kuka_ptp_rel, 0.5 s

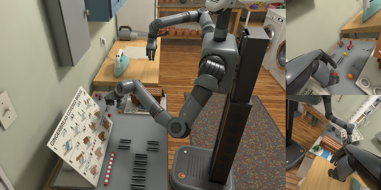R joints 65 98 -60 120 134 -64 -61, 476 -245 1010, 0 0 -100, 0 100 0, 19, tips 17 30 122, 25 65 124, 6 66 124, -13 40 66. L joints 16 37 -22 112 32 -69 26, 606 185 871, 2 -13 -99, -97 23 -5, 12, tips 17 -25 123, 25 -64 125, 6 -44 75, -13 -40 66. Torso joints 641. Base. Camera 151 1113 1638, 23 -79 -56, -96 -28 -1

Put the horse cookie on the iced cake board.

R: GRIP(23.5)
R: SET_index({index_x -0.4, index_y -0.1, index_z 1.0})
L: PTP_REL {A1 20.48, A2 -20.45, A3 -7.94, A4 -30.40, A5 -25.16, A6 -6.72, A7 32.99}
L: GRIP(5.4)
L: SET_thumb({thumb_x 0.1, thumb_y 1.1, thumb_z 0.1})
L: SET_index({index_x -0.2, index_y -0.3, index_z -0.2})
L: SET_middle({middle_x 0.0, middle_y 0.0, middle_z 0.2})
L: SET_ring({ring_x 0.3, ring_y 0.8, ring_z 1.7})
SET_base({forward -0.1, left 0.0, turn_left 0.04})
